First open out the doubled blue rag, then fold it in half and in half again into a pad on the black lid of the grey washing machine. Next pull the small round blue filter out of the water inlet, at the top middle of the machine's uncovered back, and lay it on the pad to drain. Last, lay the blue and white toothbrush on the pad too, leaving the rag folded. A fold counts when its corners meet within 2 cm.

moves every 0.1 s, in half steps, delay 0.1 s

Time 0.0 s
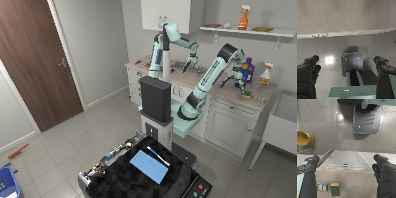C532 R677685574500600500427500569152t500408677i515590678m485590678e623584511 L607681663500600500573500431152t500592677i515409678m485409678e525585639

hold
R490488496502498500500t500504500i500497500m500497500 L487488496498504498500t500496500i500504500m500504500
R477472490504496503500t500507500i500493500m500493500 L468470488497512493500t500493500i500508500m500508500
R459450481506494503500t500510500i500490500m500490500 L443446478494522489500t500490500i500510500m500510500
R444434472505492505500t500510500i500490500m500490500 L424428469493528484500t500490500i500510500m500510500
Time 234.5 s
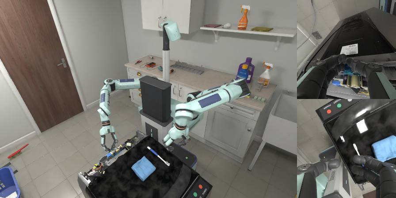C532 R531691421489599511405492471031t500472659i515526660m485525660e619615451 L418736461513582445586518547001t500511676i515491677m485485679e404668587

Lt500509500i500490500m500496499
Lt500508501i500491501
Lm500497500
Lt500502500
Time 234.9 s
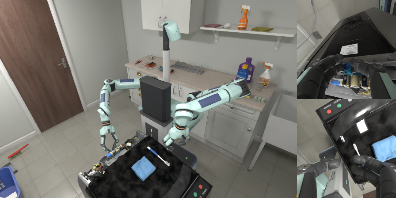C532 R531691421489599511405492471031t500472659i515526660m485525660e619615451 L418736461513582445586518548015t500519676i515483678m485481678e404668587

Lm500499500
hold
L500500500500502500500m500501500
L498500502498506500500
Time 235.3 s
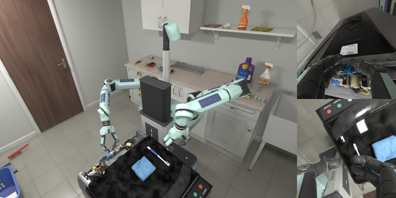C532 R531690421489599511405492471031t500472659i515526660m485525660e619615451 L418736461513582445586518547018t500521676i515480678m485480678e404668587

L495500503496508497500
L489500506498510498500
L487498502
L487496496
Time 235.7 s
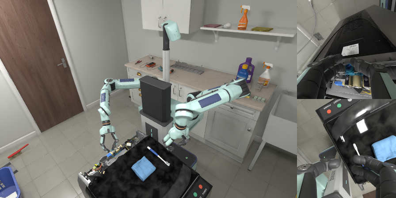C532 R531690421489599511405492471031t500472659i515526660m485525660e619615451 L416735461511581443589518542018t500521676i515480678m485481678e404667589

L487494492
L490494490
L495496493
L499498494
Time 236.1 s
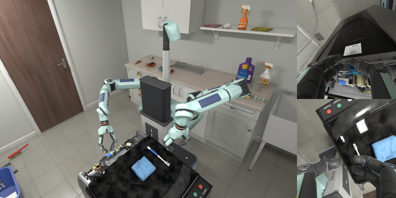C532 R531690421489599511405492471031t500472659i515526660m485525660e619615451 L414735460511582443589517542018t500521676i515480678m485481678e404667588

hold
L502500498
hold
hold
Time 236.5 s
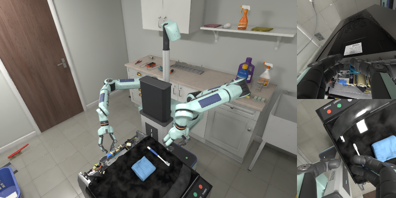C532 R531690421489599511405492471031t500472659i515526660m485525660e619615451 L414734459511582443589517542018t500521676i515480678m485481678e404667587

hold
hold
hold
L502500498
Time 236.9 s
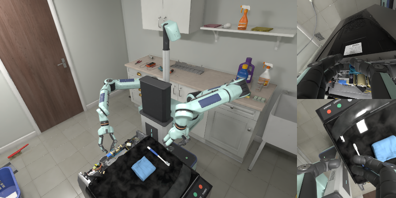C532 R531690421489599511405492471031t500472659i515526660m485525660e619615451 L414734459511582443589517542018t500521676i515480678m485481678e404667587

hold
hold
hold
L497500504
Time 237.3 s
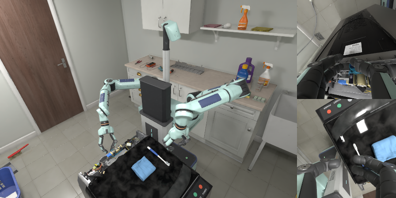C532 R531691421489599511405492471031t500472659i515526660m485525660e619615451 L415734459511582443589518542018t500521676i515480678m485481678e404667586

L492500509498500498500
L486500512497500495500
L483500515493496493500
L482502519488492486500e494538535
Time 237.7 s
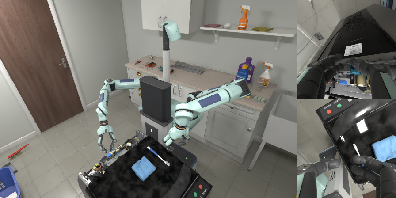C532 R531690421489599511405492471031t500472659i515526660m485525660e619615451 L413734461513580442589516542018t500521676i515480678m485481678e404668589

L482506521483490479500e494546544
L485508518482490477500e497552538
L489512516480490476500e500566535
L492508513480488476500e503570527
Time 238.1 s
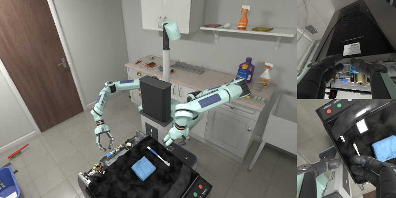C532 R531691421489599511405492471031t500472659i515526660m485525660e619615451 L410736464528570435588508547018t500521676i515480678m485481678e403677597

L492508513480488476500e505566517
L496512513480488474500e508568512
L496510511480488476500e507550505
L496510510483490481500e504522501
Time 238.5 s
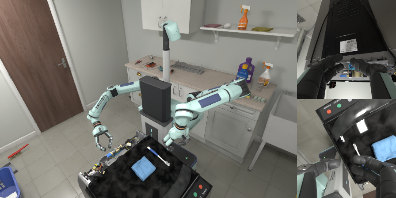C532 R531691421489599511405492471031t500472659i515526660m485525660e619615452 L409737467545554429584500554018t500521676i515480678m485481678e404691601

L497506506486492485500e501504494
hold
hold
L500500500500500498500
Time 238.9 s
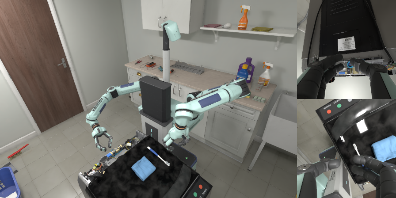C532 R531690421489599511405492471031t500472659i515526660m485525660e619615451 L409738468553544427582498558018t500521676i515480678m485481678e404694600

hold
hold
Lt500503502i500497501m500496501
Lt500520506i500480505m500479505
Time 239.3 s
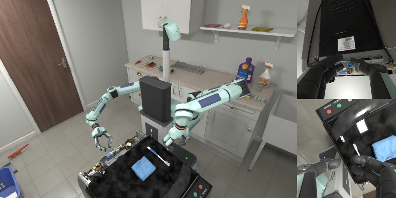C532 R531691421489599511405492471031t500472659i515526660m485525660e619615451 L409738468553543427582497558018t500521676i515480678m485481678e404694600

Lt500543507i500454506m500454506
Lt500557500i500449502m500446501
Lt500550494i500450495m500450495
Li500468493
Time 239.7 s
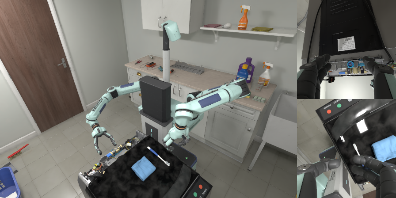C532 R531690421489599511405492471031t500472659i515526660m485525660e619615451 L409738468553543427582497558115t500570682i515434684m485432684e404694600

Lt500514496m500484496
hold
Lt500503499i500498499m500498499
Lt500499500i500501500m500501500
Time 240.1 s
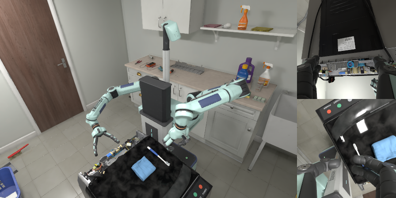C532 R531690421489599511405492471031t500472659i515526660m485525660e619615451 L409738468553543427582497558152t500592677i515410678m485409679e404694600

L500500500498500500500t500495500i500505500m500505500
Lt500492500i500508500m500508500e500496502
L502500500496498497500t500490499i500510499m500510499
L502500498497498495500t500490499i500510499m500510499e499496494
